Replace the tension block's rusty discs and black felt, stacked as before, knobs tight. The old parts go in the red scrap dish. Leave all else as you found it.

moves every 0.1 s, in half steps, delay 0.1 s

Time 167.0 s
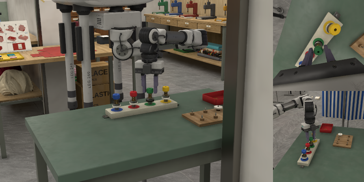C515 R511604628500600500594500467036e570560695

R500498500500500500479
hold
hold
hold
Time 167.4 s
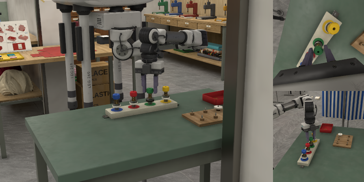C515 R511604627500600500594500465036e570560695

hold
hold
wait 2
R500500500499454499500
R500500500500406500500
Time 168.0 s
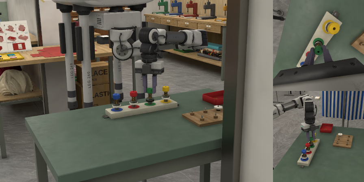C515 R511604627500600500594500465026e570560695

R500500500500386500500
R500500500499386499500
R500500500500386500500
R500500500500386500500
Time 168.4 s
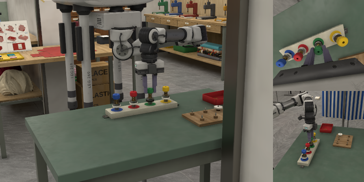C515 R511604628500600500593500538026e569553696

R500500500500386500500
R500500500500386500500
R500500500499386499500
R500500500499386499500
